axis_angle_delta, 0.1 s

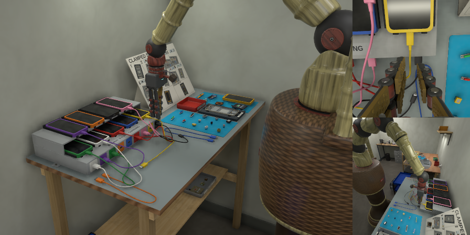R 700 -145 88, 0 -1 -100, 0 -100 1, 19. Base. Camera -38 994 662, 45 -80 -40, -87 -50 1

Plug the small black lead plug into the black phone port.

position: -5.3 0.1 -0.5; rotation: 0.05 0.17 -0.98 4.1
base: 0.0 0.0 0.0
